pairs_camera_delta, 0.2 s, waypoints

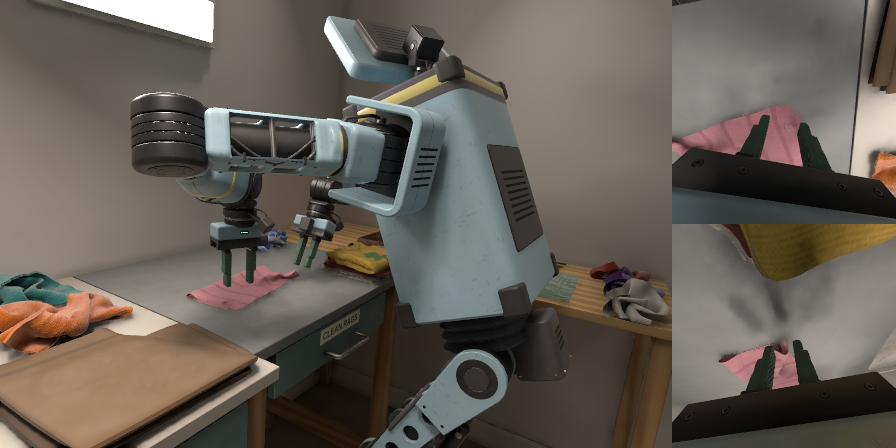R -90 101 1155, -30 94 -17, 81 16 -57, 26. L -208 117 923, -6 98 19, -81 6 -58, 40. Base. Camera 1192, 7 -98 -19

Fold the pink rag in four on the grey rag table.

R: position x=-4 y=+10 z=-2 rotation rx=+0.1 ry=+0.0 rz=+0.0 | L: position x=+2 y=+6 z=+1 rotation rx=+0.5 ry=-7.1 rz=-1.4 | base forward=+0 left=+0 turn_left=+0.0
